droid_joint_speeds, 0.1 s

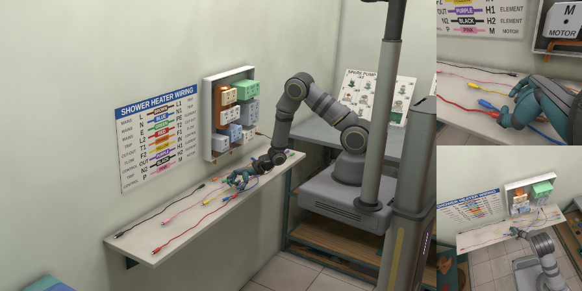R joints -13 49 -9 121 -43 -51 72, 476 151 31, 1 68 -73, 100 -1 0, 12, tips 14 22 91, 14 57 91, 5 37 62. Torso joints 590. Base. Camera -471 1410 835, 59 -72 -37, -77 -63 1

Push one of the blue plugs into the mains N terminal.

[-0.27, 0.16, 0.17, -0.09, 0.73, 0.10, -0.24, 0.84, 0.000, 0.000, 0.000, 0.000, 0.000, 0.000, 0.000, 0.000, 0.000, 0.000, 0.000, 0.000, 0.00]
